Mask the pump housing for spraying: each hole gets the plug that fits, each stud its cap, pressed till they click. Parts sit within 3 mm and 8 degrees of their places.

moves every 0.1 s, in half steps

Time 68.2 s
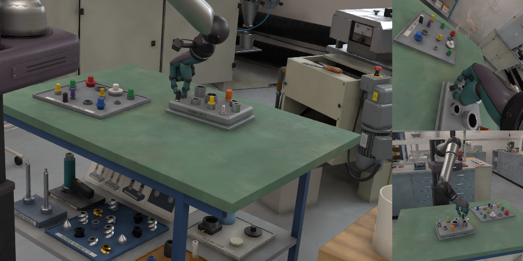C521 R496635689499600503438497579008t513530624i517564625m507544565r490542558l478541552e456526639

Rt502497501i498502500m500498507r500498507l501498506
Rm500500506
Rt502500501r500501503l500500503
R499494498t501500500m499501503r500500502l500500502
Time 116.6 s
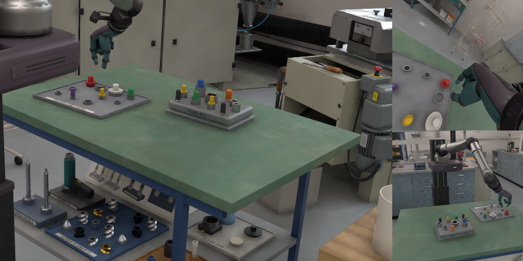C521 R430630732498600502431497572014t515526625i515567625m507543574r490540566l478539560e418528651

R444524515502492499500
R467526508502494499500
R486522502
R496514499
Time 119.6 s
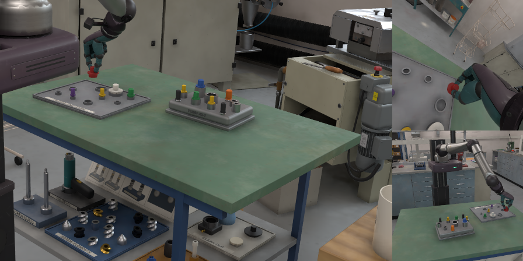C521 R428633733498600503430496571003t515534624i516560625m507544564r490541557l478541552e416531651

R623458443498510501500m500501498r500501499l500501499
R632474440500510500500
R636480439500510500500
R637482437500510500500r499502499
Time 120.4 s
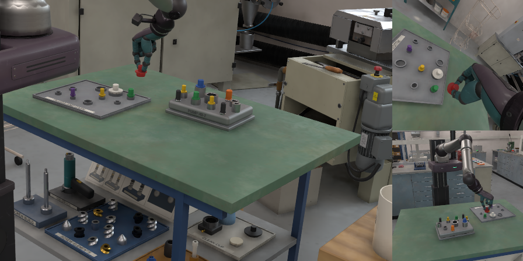C521 R468625714498600503438496578004t515534624i516560625m507545562r489543556l478542551e435523647

R637482437500510500500
R637484437500510500500
R637484437500510500500
R635484437500510500500
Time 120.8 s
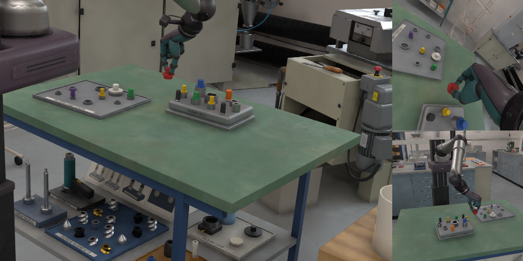C521 R489623705498600503442496581004t515534624i516560625m507545562r489543556l478542551e447524643

R634484438500510500500
R626486440500510500500
R619490444500510500500
R598504453
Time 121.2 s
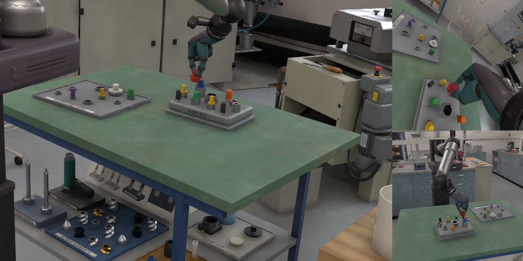C521 R509621696498600503446496584004t515534624i516560625m507545562r489543556l478542551e459528638

R575518464500506500500
R547528477500504500500
R525530486500504500500
R508524493
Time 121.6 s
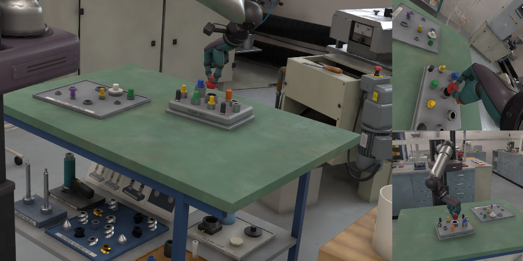C521 R519624691498600503449496586004t515534624i516560625m507545562r489543556l478542551e467534634

R501516497
R499508498
hold
hold
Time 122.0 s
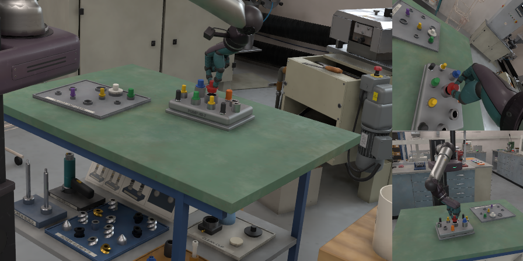C521 R520626691498600503449496586004t515534624i516560625m507545562r489543556l478542551e467535634

hold
R499500498
R499502498
R500506500499500498500
R500508500
R497512499
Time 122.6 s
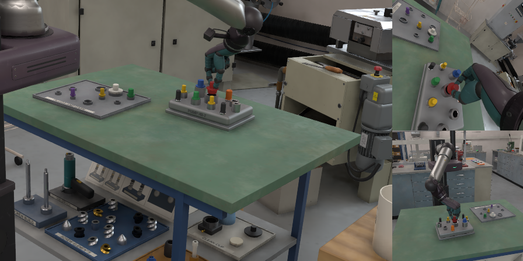C521 R520627691499600503449497586004t515534624i516560625m507545562r489543556l478542551e467536634

R497512499
R497514499
R499514498
R499512498
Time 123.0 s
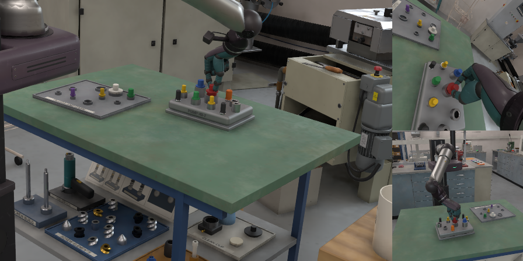C521 R520630691499600503449497586004t515534624i516560625m507545562r489543556l478542551e467538634

hold
hold
R499500498
hold
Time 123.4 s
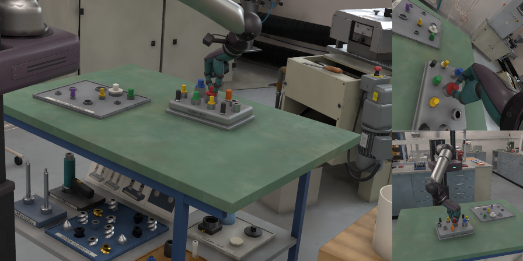C521 R520631691499600503449497586004t515534624i516560625m507545562r489543556l478542551e468538634

hold
hold
R499502498t502519493i503482493
R499512498t502520493i504481493
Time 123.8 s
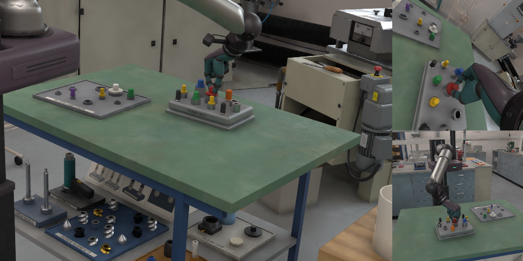C521 R520631691499600503449497586004t515534624i516560625m507545562r489543556l478542551e468539634

R499522498
R499528498i503481493
R497534497
R497536497
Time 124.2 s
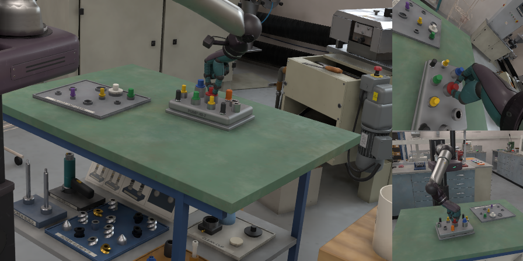C521 R520632691499600503449497586003t516534624i517560625m507545562r489543556l478542551e468540633

R497532497
R497520497
R497508497
R499498496
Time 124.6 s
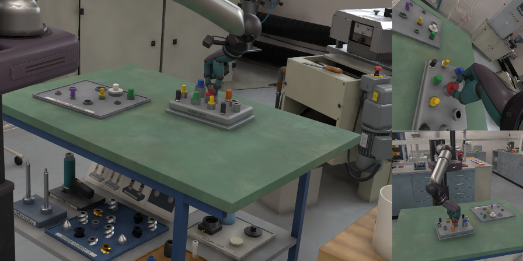C521 R520632691499600503449497586003t516534624i517560625m507545562r489543556l478542551e468540633

R499492496
hold
hold
hold
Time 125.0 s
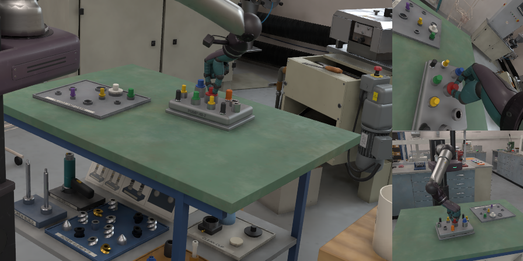C521 R520631691499600503449497586004t515534624i517561626m507545562r489543556l478542551e468539634

Rt501517495i501483494
R497496499t500507498i500493498
R497500499t500499500i501500500
Rt500497500i501503500
R499502498t501496500i501504500
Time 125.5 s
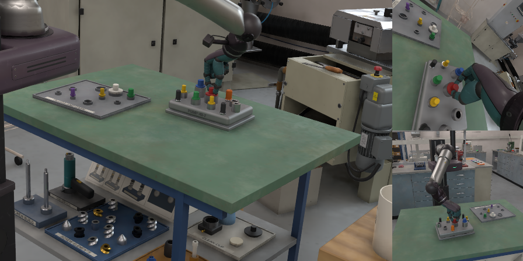C521 R520631691499600503449497586007t515531624i517563626m507545562r489543556l478542551e468539634

Rt500496500i500504500
Rm500500501r500499501l500500501
Rt500498500i499501500m500499506r500498504l501498504
Rm499500507r500499503l500499503
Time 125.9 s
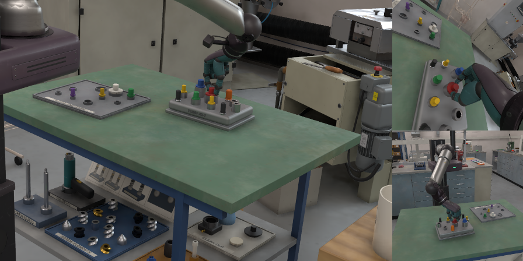C521 R520632691499600503449497586012t515528624i516566626m507544566r490542558l478541553e468539634

Rt500499500i499500500m499500506r500499506l501498505
R497494499m500500506l500500503
R497486499m500499504r500500504l500500503
R494464500m500499503r500500502l500500502
